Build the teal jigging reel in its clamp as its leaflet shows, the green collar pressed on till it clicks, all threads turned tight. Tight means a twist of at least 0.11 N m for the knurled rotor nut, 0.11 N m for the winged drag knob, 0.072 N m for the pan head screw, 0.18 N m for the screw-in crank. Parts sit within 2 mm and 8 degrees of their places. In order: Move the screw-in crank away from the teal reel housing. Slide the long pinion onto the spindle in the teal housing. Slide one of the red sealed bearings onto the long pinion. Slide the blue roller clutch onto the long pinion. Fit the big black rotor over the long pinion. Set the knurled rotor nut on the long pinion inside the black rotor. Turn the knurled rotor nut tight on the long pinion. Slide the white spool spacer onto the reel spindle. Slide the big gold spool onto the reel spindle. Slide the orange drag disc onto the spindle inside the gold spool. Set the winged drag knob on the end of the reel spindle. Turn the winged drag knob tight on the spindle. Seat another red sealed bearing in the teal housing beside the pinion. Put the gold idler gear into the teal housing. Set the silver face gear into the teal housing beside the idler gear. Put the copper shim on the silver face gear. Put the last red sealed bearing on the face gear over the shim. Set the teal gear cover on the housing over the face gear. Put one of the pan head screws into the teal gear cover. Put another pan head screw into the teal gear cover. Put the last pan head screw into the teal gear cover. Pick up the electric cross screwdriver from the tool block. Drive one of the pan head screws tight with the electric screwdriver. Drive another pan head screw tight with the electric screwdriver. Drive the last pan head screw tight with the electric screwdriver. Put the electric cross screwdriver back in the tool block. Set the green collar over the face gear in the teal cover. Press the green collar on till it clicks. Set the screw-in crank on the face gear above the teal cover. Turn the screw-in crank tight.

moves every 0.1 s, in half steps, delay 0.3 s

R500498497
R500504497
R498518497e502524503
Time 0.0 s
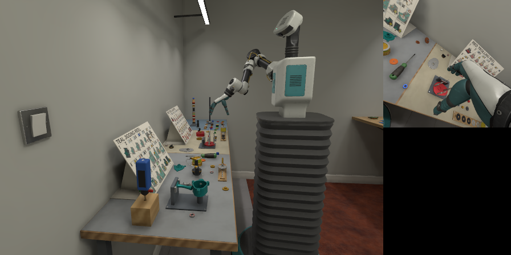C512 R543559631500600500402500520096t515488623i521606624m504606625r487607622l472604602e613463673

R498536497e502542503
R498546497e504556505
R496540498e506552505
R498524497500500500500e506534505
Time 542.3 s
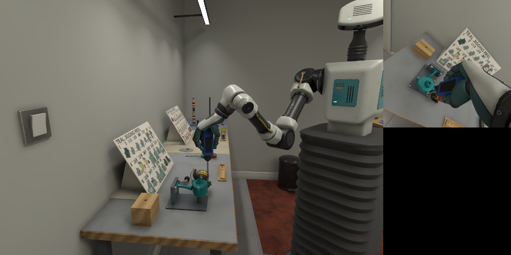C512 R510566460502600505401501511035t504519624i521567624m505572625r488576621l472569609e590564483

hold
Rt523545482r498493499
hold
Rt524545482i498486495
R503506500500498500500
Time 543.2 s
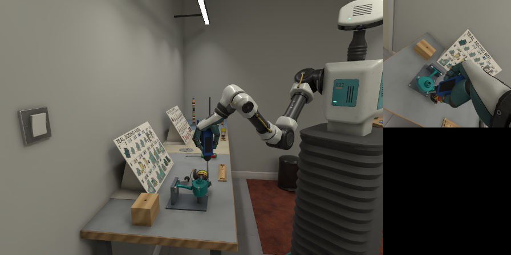C512 R510566460502600506400502505036t510519624i521569624m505572625r487575621l472569609e590564484

R505488496501474502500
R506488495500478503500t513542483i499478494r500495499
R506488495500482503500
R506488498498484501500t508540483i499476492r500496499
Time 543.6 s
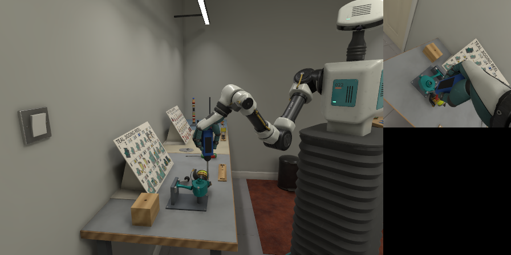C512 R510565461501600507401502483036t519521624i521572625m504572625r486572621l472569609e589566488

R504488499498486501500
R504488499498486501500t505538484r501496499
R506488498500488500500
R507488500500488500500t502538484
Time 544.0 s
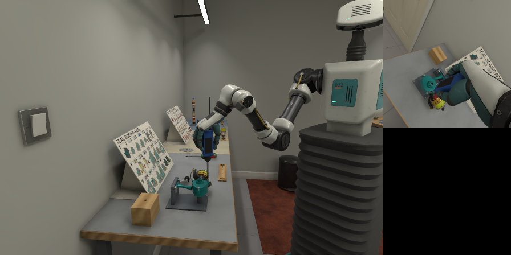C512 R510565460500600507405502470035t523523624i520573625m503572625r486570621l472569609e589567490

R507486500500490500500
R504486499498494501500t499537485i500474492m501488496r500498500
R504488499
Rt495536486m501489496r501497500
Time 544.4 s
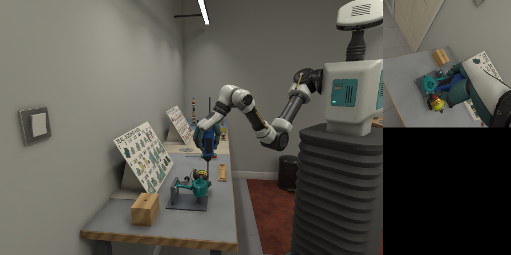C512 R511565460499600507408502462034t525524624i520574625m503571625r487568620l472569609e588567492

Rt494536485r501497500
Rt493536485
hold
Rt493537485m502489495r501495499
